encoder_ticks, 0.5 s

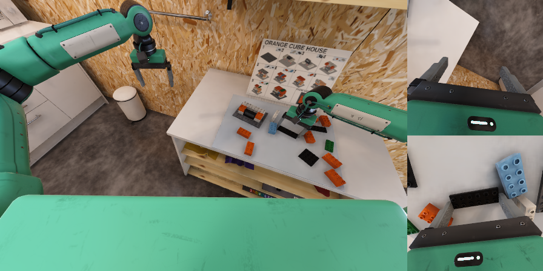R joints 77 68 -92 101 -98 77 -107, 548 -428 21, 0 0 -100, 62 79 0, 95. L joints 96 39 -86 94 95 -98 55, 620 199 235, 0 0 -100, 0 100 0, 110. Torso joints 554. Base. Camera 127 0 573, 57 1 -82, 1 -100 0
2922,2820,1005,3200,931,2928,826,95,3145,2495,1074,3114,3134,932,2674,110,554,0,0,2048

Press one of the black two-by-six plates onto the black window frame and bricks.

2966,2795,1043,3210,960,3005,980,85,3145,2495,1074,3113,3134,932,2674,110,554,0,0,2048
